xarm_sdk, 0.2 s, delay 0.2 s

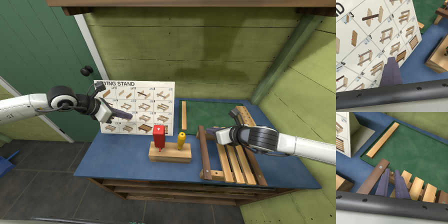R 508 -180 886, 62 26 -74, 38 -92 0, 15. L 510 232 952, 48 -41 -77, -65 -76 0, 0. Base. Head 5 45. Camera 151 7 1358, 71 6 -71, 9 -100 0
right.set_servo_cartesian([508.4, -179.6, 886.1, 179.8, -42.4, 22.7])
right.set_gripper_position(101)
left.set_servo_cartesian([509.5, 232.1, 951.7, -179.8, -39.4, -41.0])
left.set_gripper_position(0)
base.move(0.0, 0.0, 0.0)
head.move(5.1, 44.9)

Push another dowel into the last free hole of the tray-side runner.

right.set_servo_cartesian([510.0, -179.6, 894.7, 180.3, -39.7, 22.4])
left.set_servo_cartesian([509.6, 232.1, 951.8, -179.8, -39.4, -41.0])
base.move(0.0, -0.1, 0.0)
